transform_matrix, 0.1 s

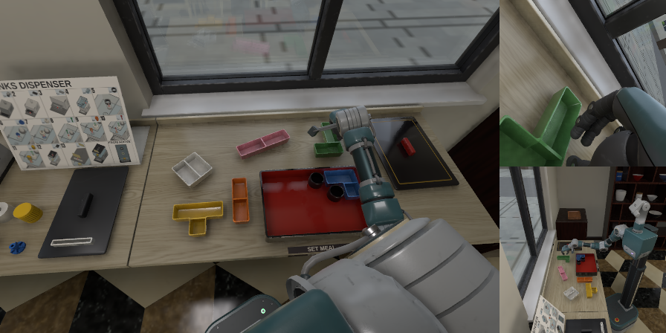R 453 -588 75, -9 -33 -94, 90 -43 6, 17, tips 15 31 124, 24 62 125, 7 62 125, -10 40 66, -22 39 59. Base. Head -29 56. Camera 115 -40 701, 49 -27 -83, -49 -87 0
matrix: 0.429 0.898 -0.094 0.453 0.838 -0.435 -0.330 -0.588 -0.337 0.063 -0.939 0.075; gripper: 0.017; thumb: 0.015 0.031 0.124; index: 0.024 0.062 0.125; middle: 0.007 0.062 0.125; ring: -0.010 0.040 0.066; little: -0.022 0.039 0.059
base: 0.000 0.000 0.000
head: -0.507 0.975

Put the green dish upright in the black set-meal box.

matrix: 0.432 0.897 -0.091 0.454 0.836 -0.436 -0.333 -0.588 -0.339 0.068 -0.939 0.072
